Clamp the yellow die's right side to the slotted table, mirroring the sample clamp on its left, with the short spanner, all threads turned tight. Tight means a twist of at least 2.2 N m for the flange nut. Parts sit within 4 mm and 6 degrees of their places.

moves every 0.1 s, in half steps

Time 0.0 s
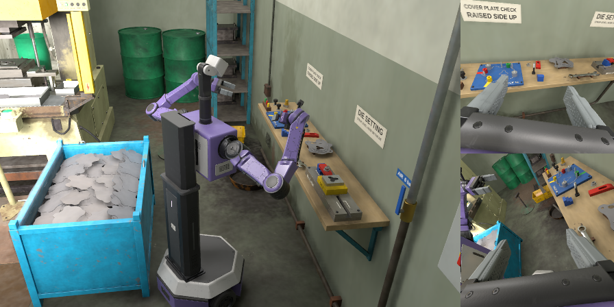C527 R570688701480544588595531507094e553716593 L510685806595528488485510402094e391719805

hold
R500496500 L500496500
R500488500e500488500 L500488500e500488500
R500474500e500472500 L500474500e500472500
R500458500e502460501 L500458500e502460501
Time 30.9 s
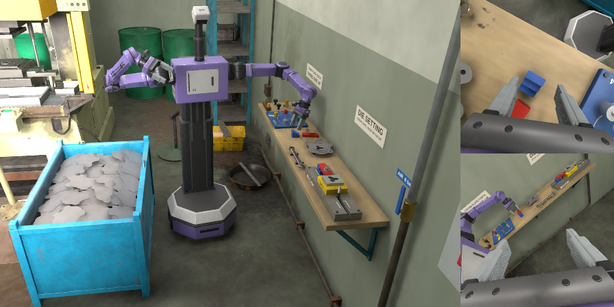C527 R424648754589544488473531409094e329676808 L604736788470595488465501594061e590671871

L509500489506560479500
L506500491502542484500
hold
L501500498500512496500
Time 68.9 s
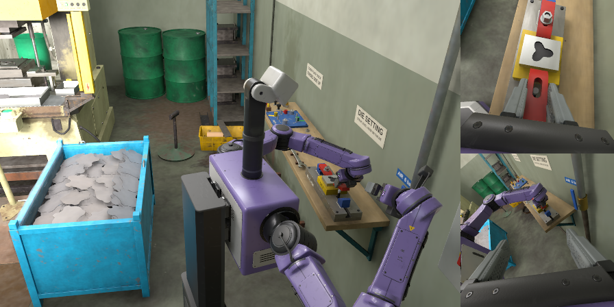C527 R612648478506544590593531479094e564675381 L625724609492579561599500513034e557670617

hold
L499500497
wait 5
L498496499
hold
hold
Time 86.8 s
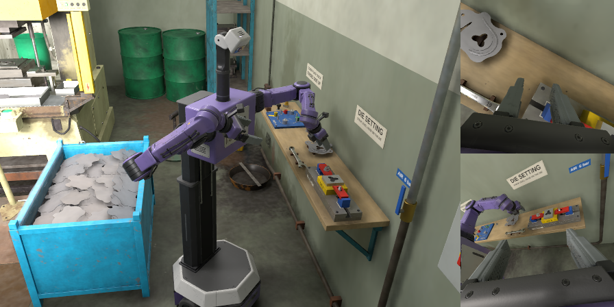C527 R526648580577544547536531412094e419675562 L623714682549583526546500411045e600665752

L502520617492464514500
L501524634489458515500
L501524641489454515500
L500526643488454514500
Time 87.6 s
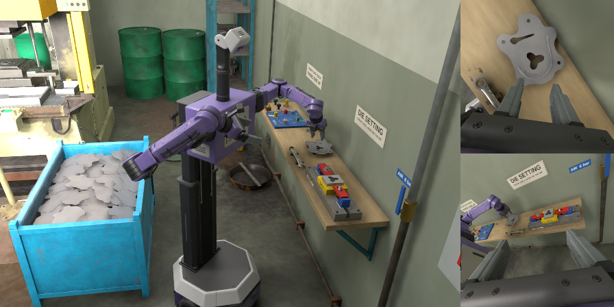C527 R526648580577544547536531412094e419675562 L624722726522593531582500443045e571671782

L503524640483454510500e400516543
L502526639484454508500e406514535
L503524640483454506500e417514524
L503524640483454506500
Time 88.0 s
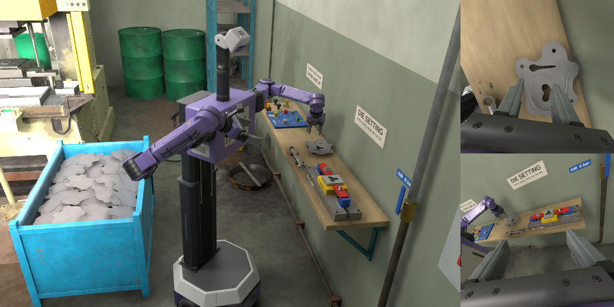C527 R526648580577544547536531412094e419675562 L624726748509596526594500466045e555674789

L504524638483454506500
L506526639481454503500
L507526637482454501500
L507528637483454500500
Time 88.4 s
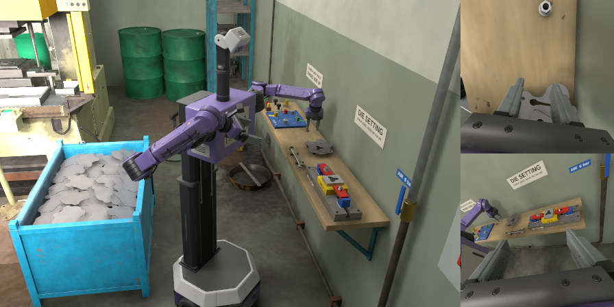C527 R526648580577544547536531412094e419675562 L625730771501599516600500492045e546677791

L506532634483454500500
L506536632483454500500
L507538626484458498500
L508538613484462496500
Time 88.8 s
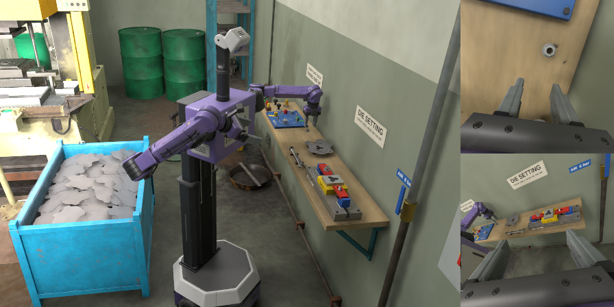C527 R526648580577544547536531412094e419675562 L626735793498600506598500517045e543681790

L507532589489470495500
L506522561493478497500
L503512534
hold
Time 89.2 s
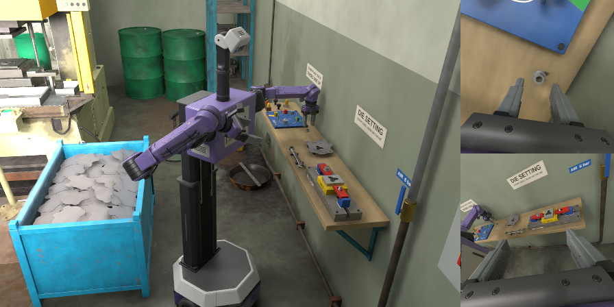C527 R526648580577544547536531412094e419675562 L627740805500600500595500531045e545683790

hold
hold
hold
L501506498501502498500
L501516498501506498500
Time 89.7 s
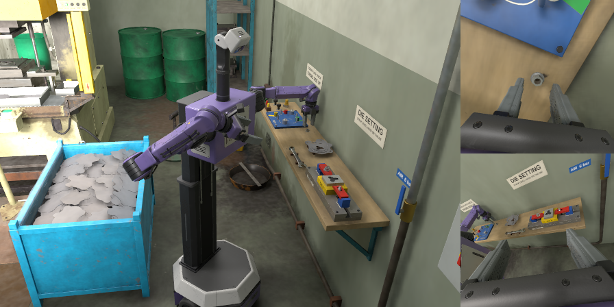C527 R526648580577544547536531412094e419675562 L627740805500600500595500531045e545684790

L503532497500512500500
L503546497500514500500
L503546497500512500500
L501538498
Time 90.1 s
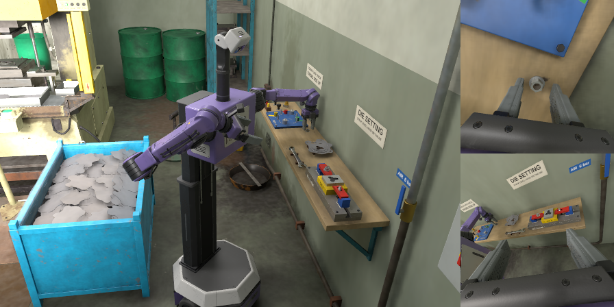C527 R526648580577544547536531412094e419675562 L628747805500600500597500525045e546686789

L501522498
hold
hold
hold
L500500500500500500460
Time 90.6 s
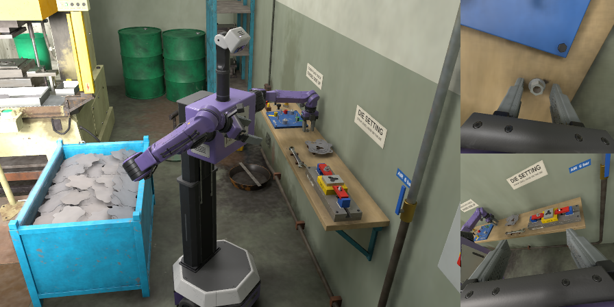C527 R526648580577544547536531412094e419675562 L628749805500600500597500524045e546687789

L500500500500500500460
L500500500500500500462
hold
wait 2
L500488500
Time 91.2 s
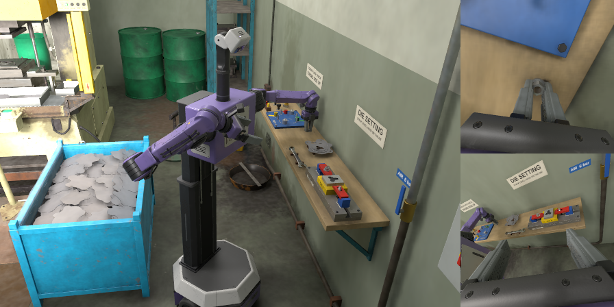C527 R526648580577544547536531412094e419675562 L628749805500600500597500524018e546687789

L500472496
L499444480
L499422461
L498404436500502500500
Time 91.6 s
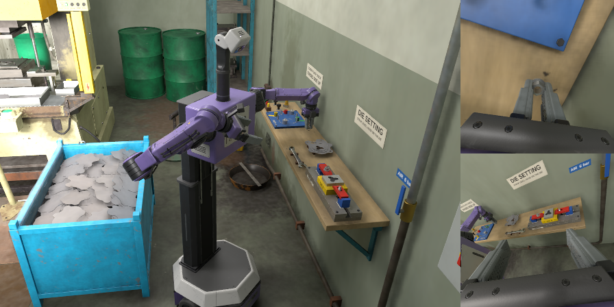C527 R526648580577544547536531412094e419675562 L628742802501600500597499524018e545684789

L497398417
L498400400
L498408389499504502500
L498422378
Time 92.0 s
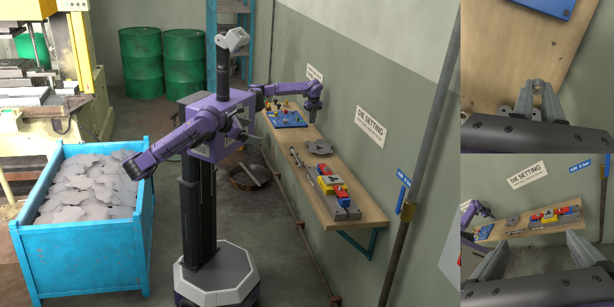C527 R526648580577544547536531412094e419675562 L628726788501600501597499523018e544680790

L497438369499504502500e524482499
L498458361e534486497
L498474357499504502500
L497488354
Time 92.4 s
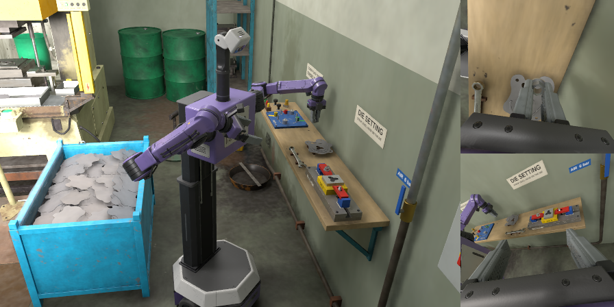C527 R526648580577544547536531412094e419676562 L628717766500600501598499521018e548678790

L497496354498504499500
L498498352498504499500
L498500352498504499500
L498500352498504499500
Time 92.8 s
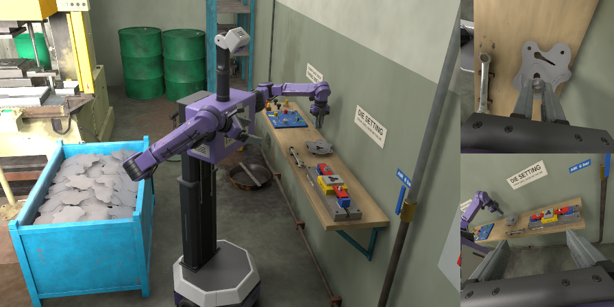C527 R526648580577544547536531412094e419676562 L627717742500600501598499519018e558678787

L498500352498504499500
L497500354500504500500
L497500354499504502500
L497500354497504501500
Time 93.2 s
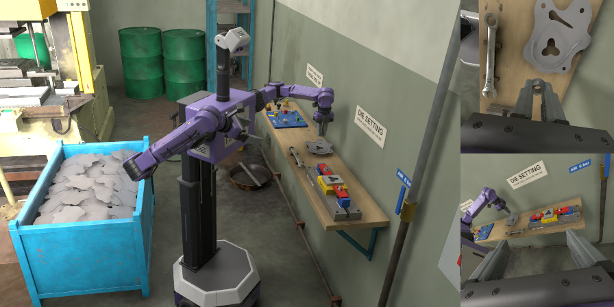C527 R526648580577544547536531412094e419676562 L627717719500600501599500517018e573674781

L498498352498504499500
L498500352498504499500
L498500352498504499500
L498500352498504499500
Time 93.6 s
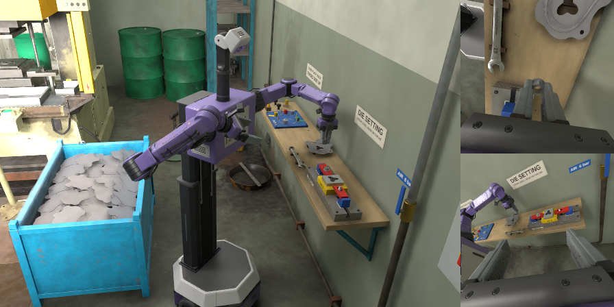C527 R526648580577544547536531412094e419676562 L626717695500600501599500514018e588665769

L498500350e577458391
L498500350498504499500e572470382
L498500350e563478379
L498500350497504501500e553478370
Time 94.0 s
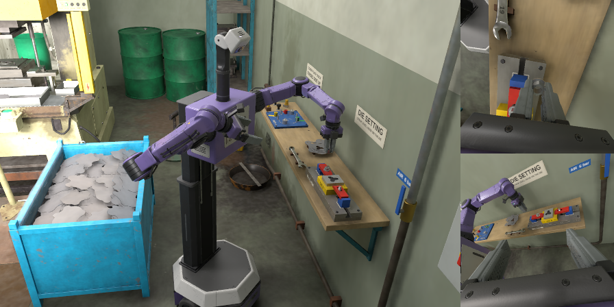C527 R526648580577544547536531412094e419675562 L626717671500600501599499512018e600659750

L498500350497504501500e543486368
L498500350498504499500e533488362
L498500350498504499500
L498502350498504499500
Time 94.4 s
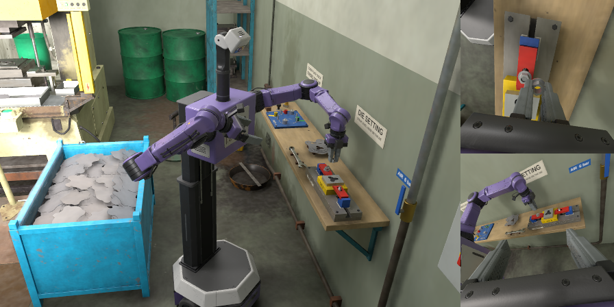C527 R526648580577544547536531412094e419676562 L626717648500600501599500510018e606657728

L498504350498504499500
L498510352498504499500
L498514352496504498500
L498516361496504498500
